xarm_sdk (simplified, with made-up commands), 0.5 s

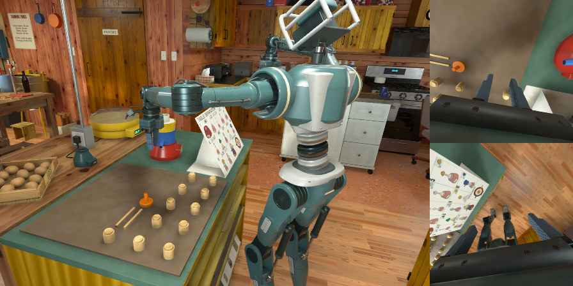R 395 -131 376, 0 0 -100, 0 -100 0, 110. L 345 537 174, 0 0 -100, 63 -77 0, 36. Base. Camera -599 882 566, 77 -53 -36, -56 -83 3
right.set_servo_cartesian([395.5, -130.8, 375.7, -180.0, 0.1, 0.0])
right.set_gripper_position(850)
left.set_servo_cartesian([345.0, 536.7, 173.7, -179.9, 0.0, 39.3])
left.set_gripper_position(278)
base.move(0.0, 0.0, 0.0)

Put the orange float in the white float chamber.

right.set_servo_cartesian([395.5, -130.7, 375.8, -180.0, 0.0, 0.0])
left.set_servo_cartesian([253.2, 594.7, 118.7, -179.9, -0.1, 39.4])
left.set_gripper_position(204)
base.move(-0.1, 0.1, 0.0)
